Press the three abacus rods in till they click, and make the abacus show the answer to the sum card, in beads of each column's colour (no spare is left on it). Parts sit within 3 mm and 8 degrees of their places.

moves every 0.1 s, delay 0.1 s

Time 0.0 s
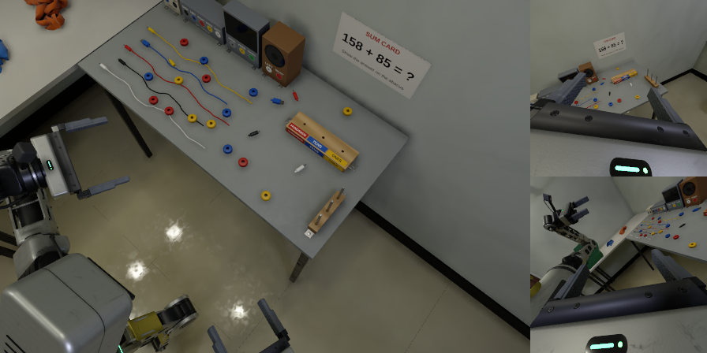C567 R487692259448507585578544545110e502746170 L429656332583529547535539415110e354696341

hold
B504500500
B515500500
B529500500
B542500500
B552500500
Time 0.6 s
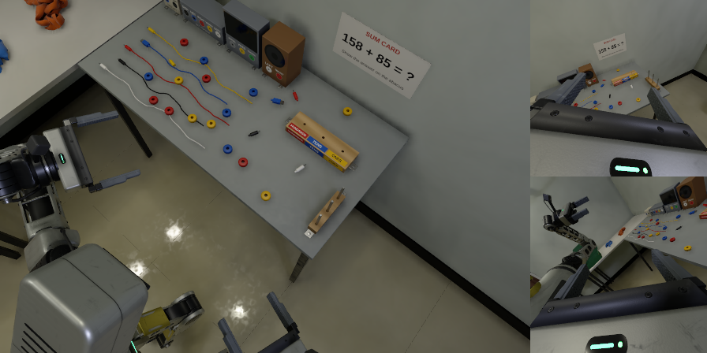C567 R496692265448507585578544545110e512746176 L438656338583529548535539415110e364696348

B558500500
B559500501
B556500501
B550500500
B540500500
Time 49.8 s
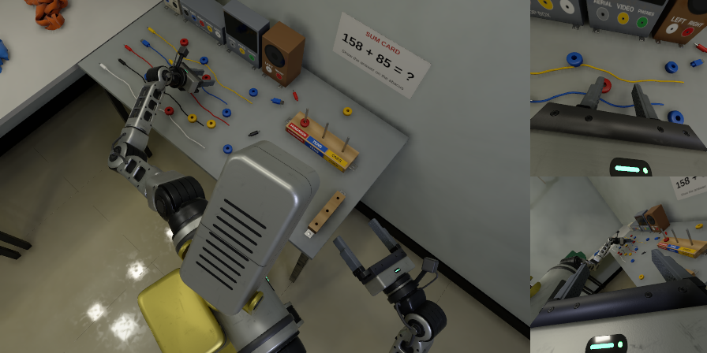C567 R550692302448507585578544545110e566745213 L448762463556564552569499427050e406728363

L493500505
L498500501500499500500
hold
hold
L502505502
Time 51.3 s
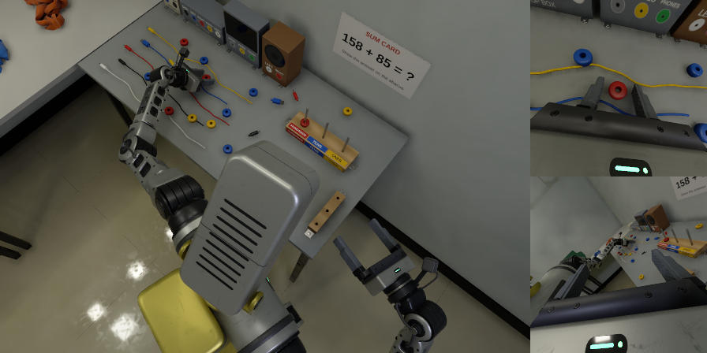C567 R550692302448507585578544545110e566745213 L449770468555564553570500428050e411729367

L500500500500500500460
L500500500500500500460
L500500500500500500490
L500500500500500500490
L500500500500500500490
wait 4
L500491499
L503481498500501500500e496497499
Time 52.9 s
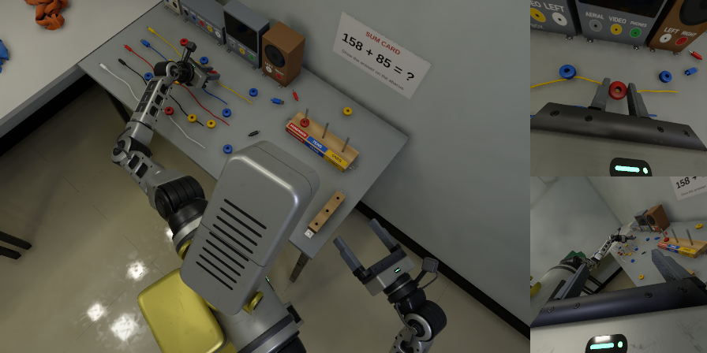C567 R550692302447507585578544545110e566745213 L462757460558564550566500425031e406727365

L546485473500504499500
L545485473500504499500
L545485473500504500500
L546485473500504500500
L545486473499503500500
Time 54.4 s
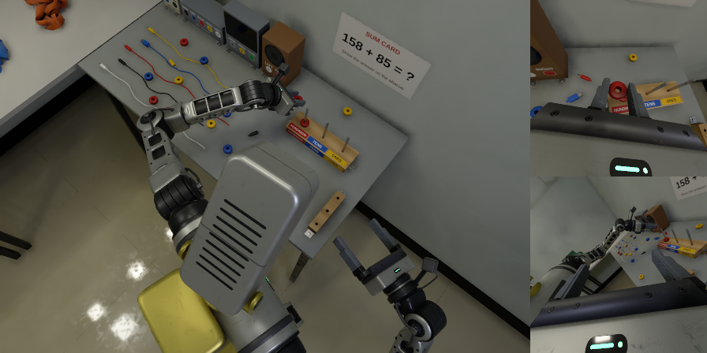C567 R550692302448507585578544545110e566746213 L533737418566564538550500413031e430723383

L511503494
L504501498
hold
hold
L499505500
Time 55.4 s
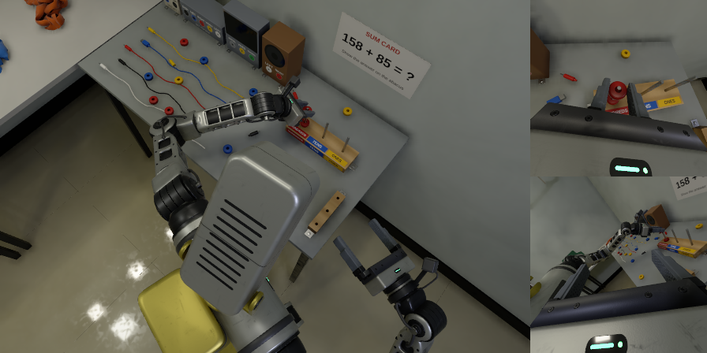C567 R550692302448507585578544545110e566746213 L537748415567564537549500413031e431729380

L500528500
L499518500500500500519
L499508500
L500503500
hold
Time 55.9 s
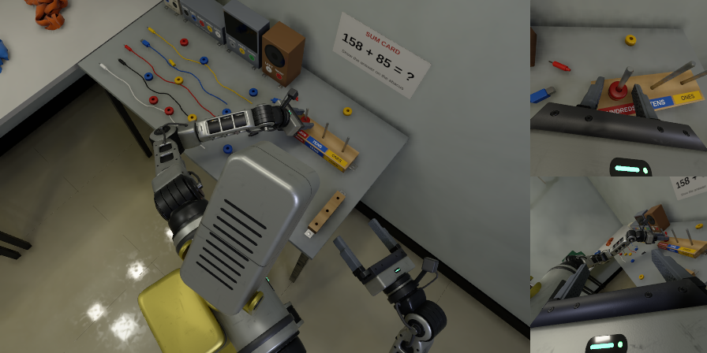C567 R550692302448507585578544545110e566746213 L537759416567564537549500413050e430732378

hold
hold
L492497496
L483495494
L471494499500498500500
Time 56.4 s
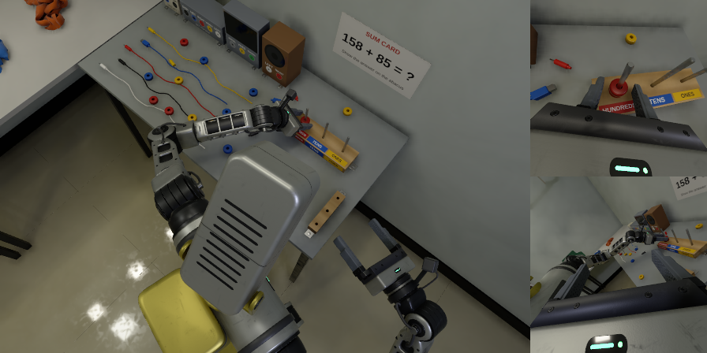C567 R550692302447507585578544545110e566746213 L533758414567564538549500413050e426730377

L461496509500496500500
L459500521500495500500
L461504532500494500500
L461506537500492500500
L461506538500492500500
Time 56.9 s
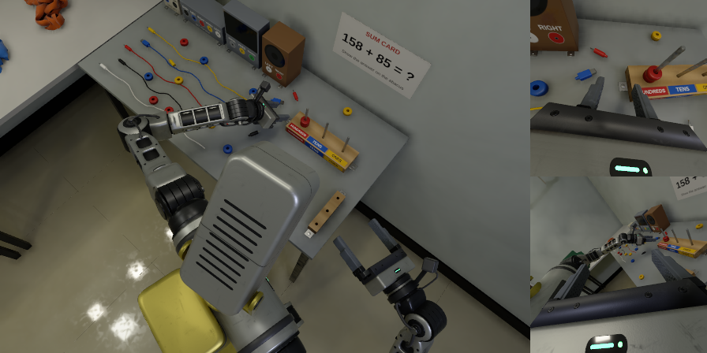C567 R550692302447507585578544545110e566746213 L512758427563564544558500418050e411716375

L461506537500493500500
L461506537500493501500
L464506533500493501500e493496495
L470505528500494500500e495497497
L478504521500495500500e497499498
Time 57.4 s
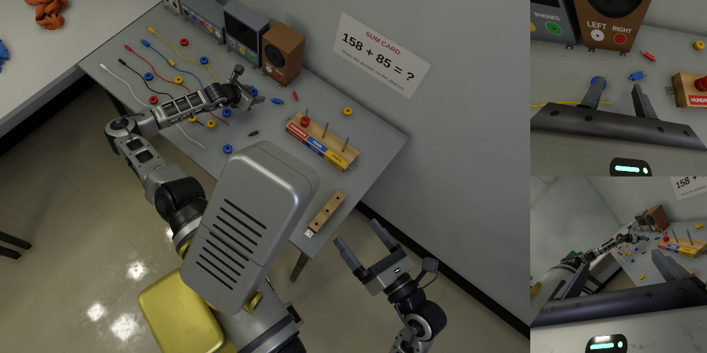C567 R550692302448507585578544545110e566746213 L492761445557564552567500426050e406713372

L486502513e499500499
L493500506e500499500
L498501502500499500500
hold
hold
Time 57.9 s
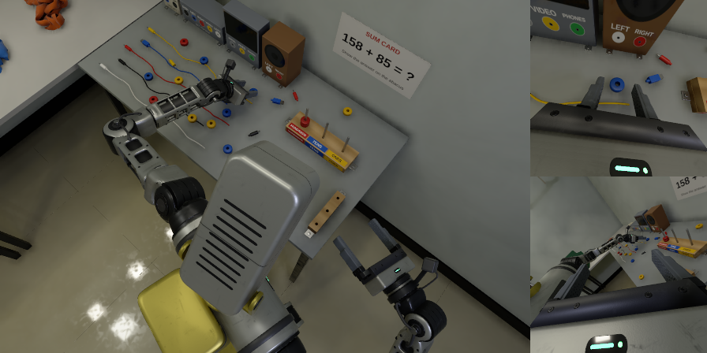C567 R550692302448507585578544545110e566745213 L489762449555564553570499428050e406713372

L503505501
L505510504
L507514507
L507516508
L506513507
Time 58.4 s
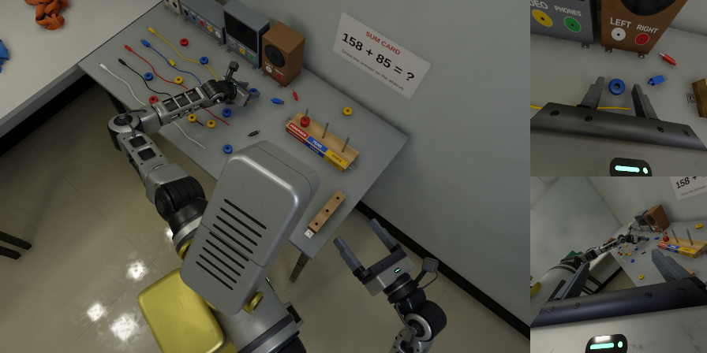C567 R550692302448507585578544545110e566745213 L491768452555564553570499428050e410713376

L504508504e507501505
L502504501e503501502
Le501500501
L500501500
hold
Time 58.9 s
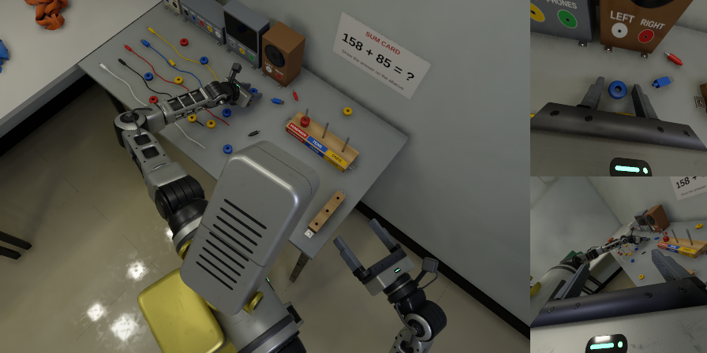C567 R550692302448507585578544545110e566746213 L492770453555564553570500428050e411713377

hold
L500500500500500500460
L500500500500500500460
L500500500500500500461
hold
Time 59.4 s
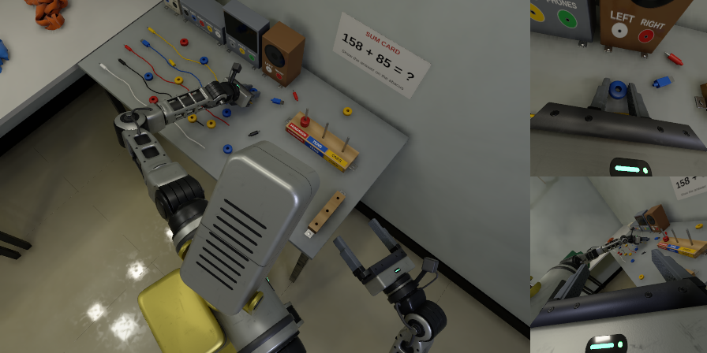C567 R550692302448507585578544545110e566746213 L492770453555564553570500428031e411713377

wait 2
L500491500500501500500
L502482498500502500500
L511475488500504500500
L520472478500506500500
L527475470500506500500
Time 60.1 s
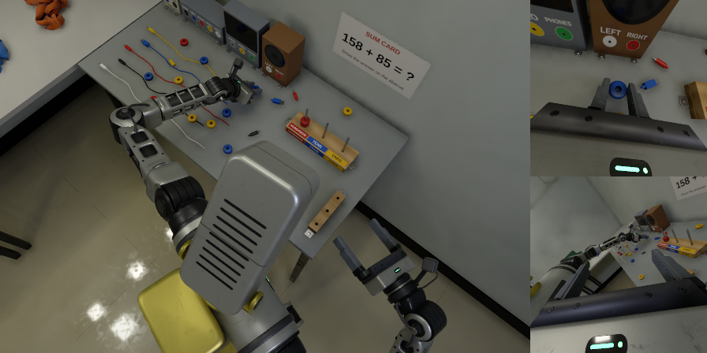C567 R550692302447507585578544545110e566746213 L497760448558564550565500424031e410708377

L532480465500506500500
L534482462500506500500e505495505
L534483462500506500500e509489509
L533484463500506500500
L531484465500505500500e512500508
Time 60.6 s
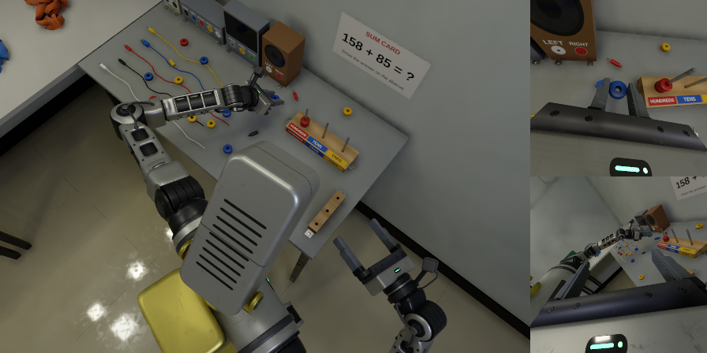C567 R550692302448507585578544545110e566745213 L515750428563564544557500418031e413705380

L531484465500505500500e514520504
L533484463499506500500
L535483462500507499500
L535482462500507499500
L535482463500507500500e535523506
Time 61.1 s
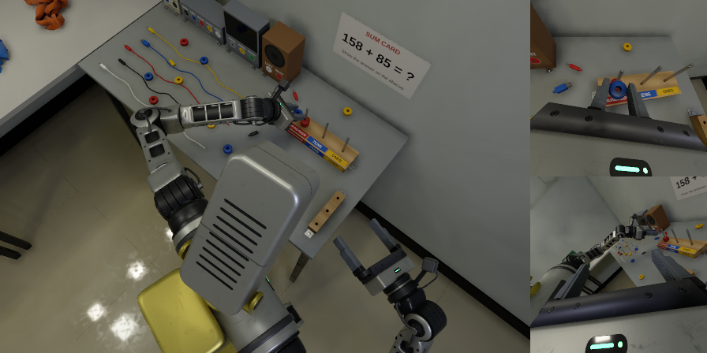C567 R550692302448507585578544545110e566745213 L533741407568564536547500412031e425719382

L535483465500507500500e539518506
L535490481500507500500
L533499501500506500500
L525503511
L515504511500502499500
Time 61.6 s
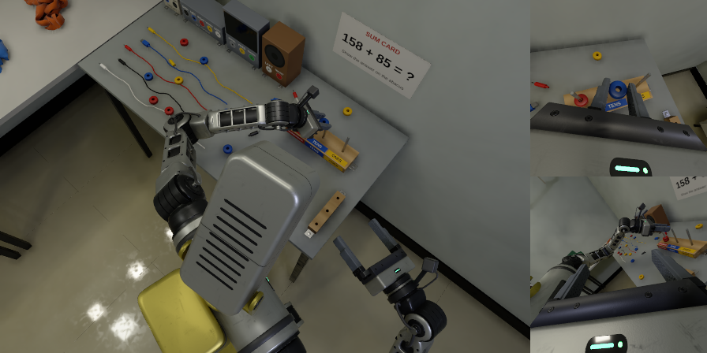C567 R550692303448507585578544545110e566745213 L551737400571565529538500407031e444727384

L506502507
L501501503
hold
hold
L500505501
L500510500
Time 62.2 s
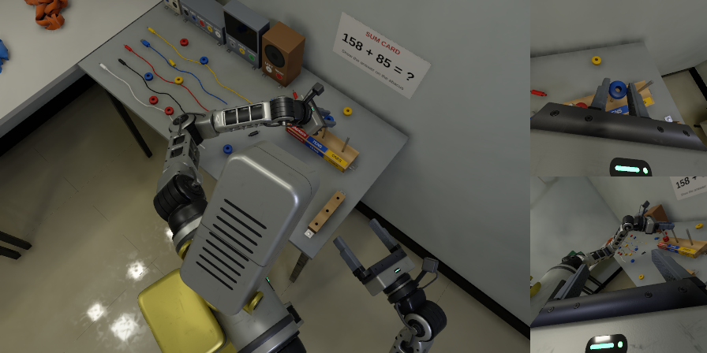C567 R550692302448507585578544545110e566745213 L552738402571564528537500407031e445727384

L500515500
L500520500
L499529500
L500535500
L500535500
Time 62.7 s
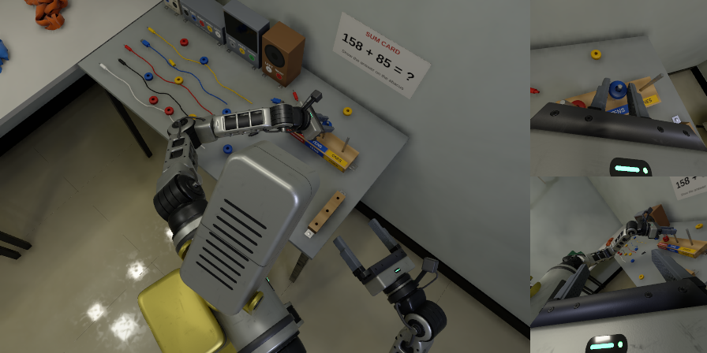C567 R550692302448507585578544545110e566745213 L552750402571564528537500407031e442732381

L500530500
L499521500
L499514500500500500519
L500507500
L500502500
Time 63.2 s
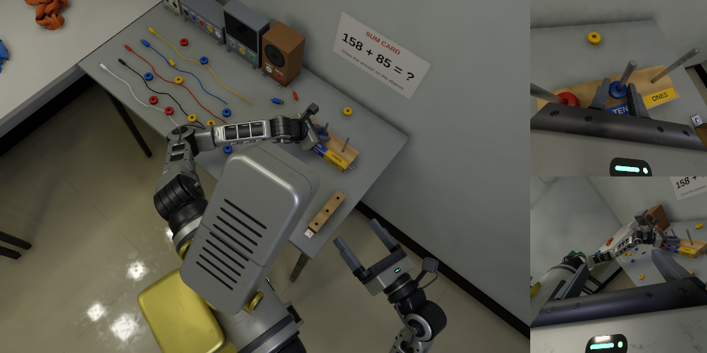C567 R550692302448507585578544545110e566745213 L552762402571564528537500407050e441735378

hold
hold
hold
L492497496
L481494493
L466492492
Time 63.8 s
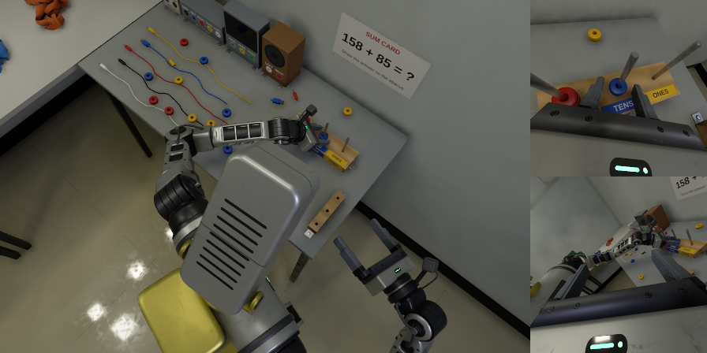C567 R550692302447507585578544545110e566745213 L548761401571564528537500407050e437733379

L456491494500499500500
L450495504499494500500
L451500513499490500500e459456501
L463501513500491500500e472457503
L475501510500494500500e485464503
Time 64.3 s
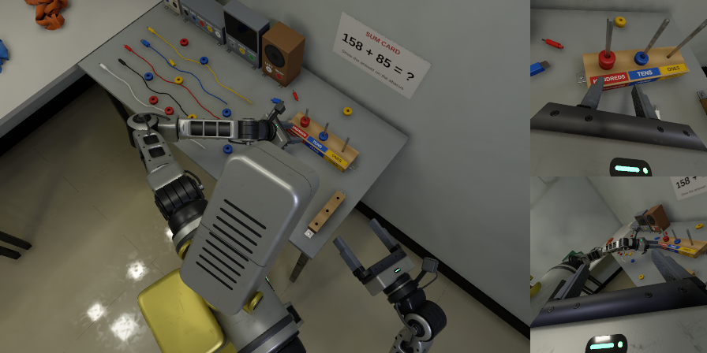C567 R550692302447507585578544545110e566746213 L524759403568564536547500412050e415713380

L480501509500496501500e491471502
L481501508500496501500e489478499
L482501506500496500500e488491494
L477502509500495500500e480512482
L463503515500492500500e469528466
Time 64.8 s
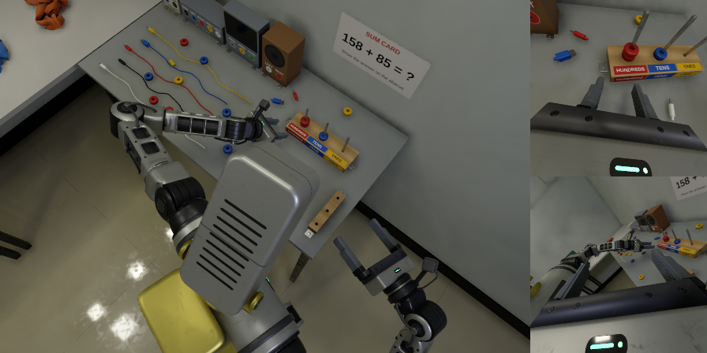C567 R550692302447507585578544545110e566746213 L513760408565564541554500416050e408707376

L450502521500490500500e465533454
L446502522501489500500e470534449
L446502522501489500500e479533450
L446503522500489501500e486530453
L448503521500489501500e492524460
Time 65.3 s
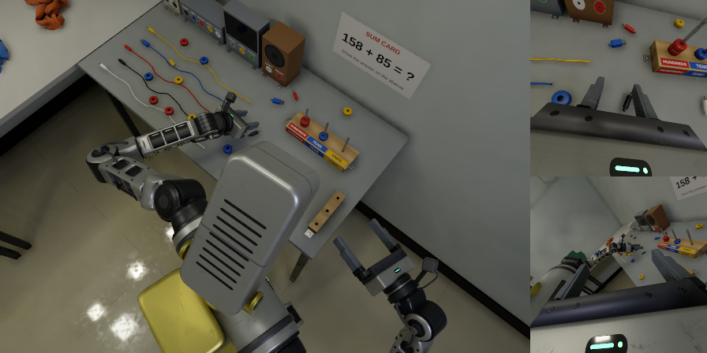C567 R550692302447507585578544545110e566746213 L484761419555564553569500428050e394724350

L454502519500490500500e497521467
L462502515500492500500e499514477
L473501510500495500500
L484501506500497500500
L494501503
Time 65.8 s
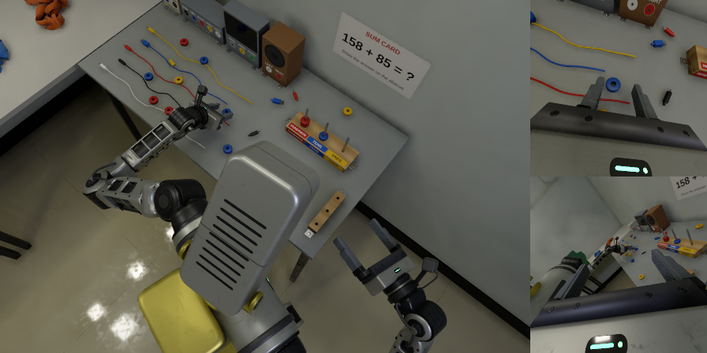C567 R550692302447507585578544545110e566746213 L466762426548564559578500437050e392729339

hold
L500500500
hold
L501501501
L503506503
L505511506
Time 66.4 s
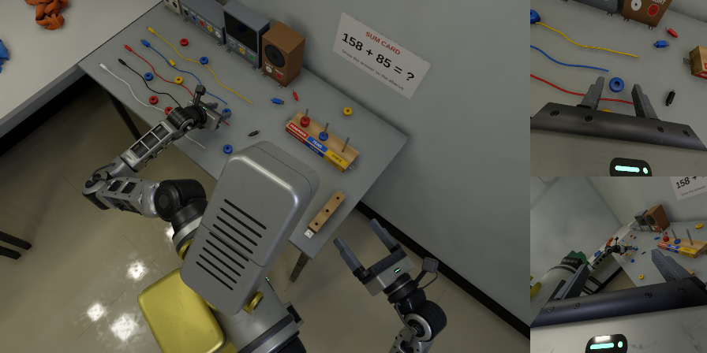C567 R550692302448507585578544545110e566746213 L466763427548564560578500438050e392730340

L507515508500499500500
L506516509
L505512507
L503507504
hold
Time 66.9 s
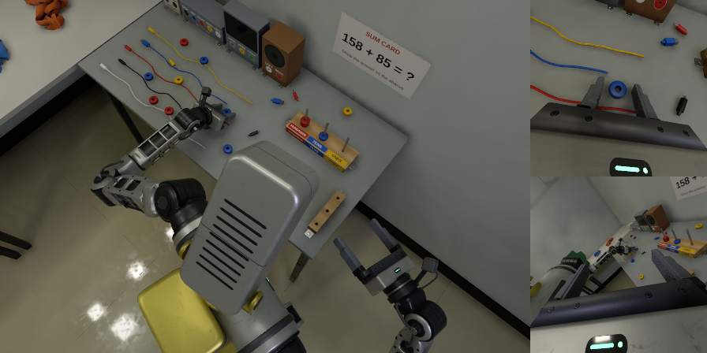C567 R550692302448507585578544545110e566746213 L469770431547564560579500438050e396733343

L501501500
L501500500500500500460
L500500500500500500460
L500500500500500500460
L500500500500500500490
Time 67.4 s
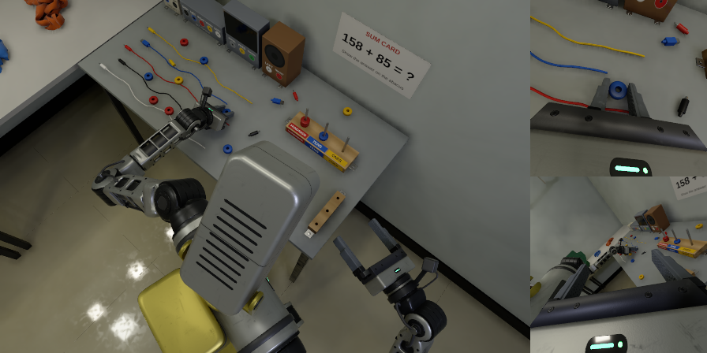C567 R550692302448507585578544545110e566746213 L469770431547564560579500438031e396733343

L500500500500500500490
L500500500500500500490
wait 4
L500491499500502500500
L503481499500503500500
L514475495500505500500
L527473491500507500500e501489517
L539475487500508500500e506491523
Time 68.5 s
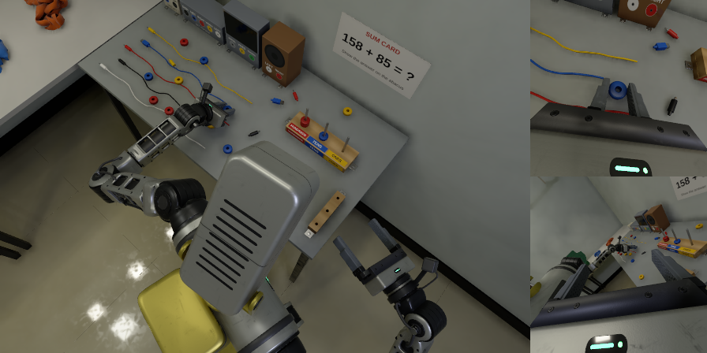C567 R550692302448507585578544545110e566746213 L473762429551564557575500434031e395729347

L547481484500509500500e511494527
L549483484500509500500e515494529
L549483484500508500500e517491532
L549482483500508500500e519486535
L549483483500508500500
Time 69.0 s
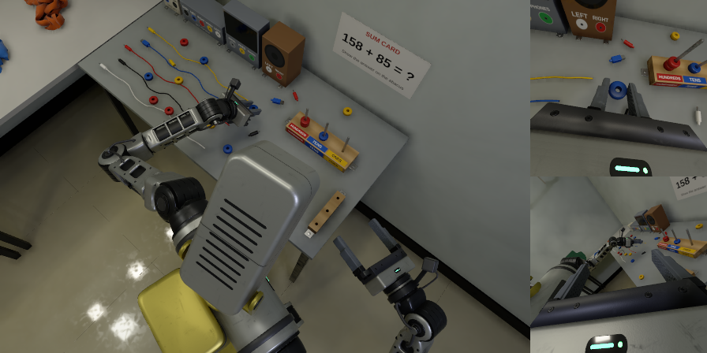C567 R550692302448507585578544545110e566746213 L499751421559564549564500423031e404724364

L547484484500508499500
L544484485500508499500
L538486486500507500500
L532488489500505500500e525495518
L530490491499505499500e529522508
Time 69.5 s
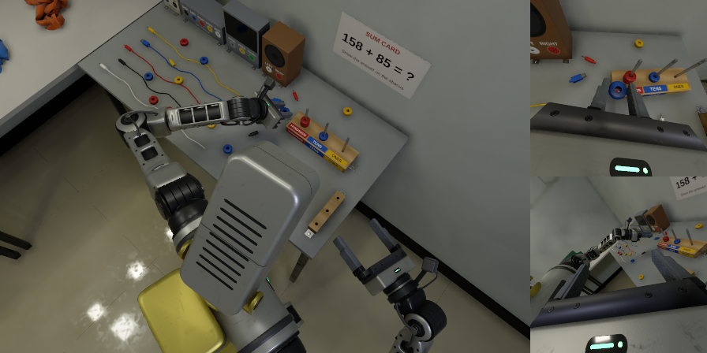C567 R550692302448507585578544545110e566745213 L522742413565564541553501415031e417714380

L536489488499507499500e537533505
L543486485500509500500e546529507
L545487484500509500500
L542494485500507500500
L534500488501504499500
